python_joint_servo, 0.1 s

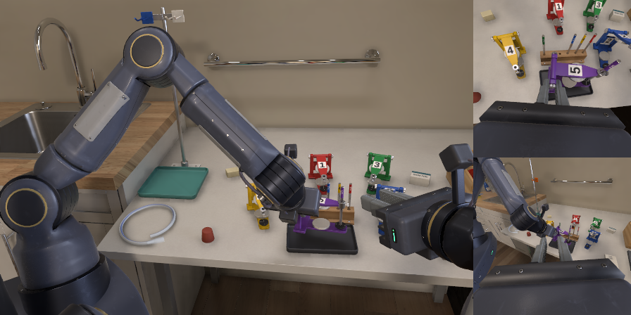R joints 64 73 103 88 -31 69 -60, 508 -188 282, 16 95 -28, 99 -15 4, 22. L joints -22 53 14 94 98 -69 125, 550 65 101, 50 45 -74, 67 -74 0, 11. Torso joints 486. Camera 111 -533 615, 40 80 -45, 88 -47 -7
right.servo_j([1.114, 1.278, 1.806, 1.538, -0.545, 1.198, -1.050])
right.gripper.move(0.022)
left.servo_j([-0.376, 0.927, 0.249, 1.641, 1.704, -1.203, 2.182])
left.gripper.move(0.011)
torso.move(0.486)

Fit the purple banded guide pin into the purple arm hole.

right.servo_j([1.115, 1.277, 1.806, 1.539, -0.545, 1.198, -1.050])
left.servo_j([-0.378, 0.934, 0.246, 1.639, 1.701, -1.204, 2.197])
left.gripper.move(0.000)
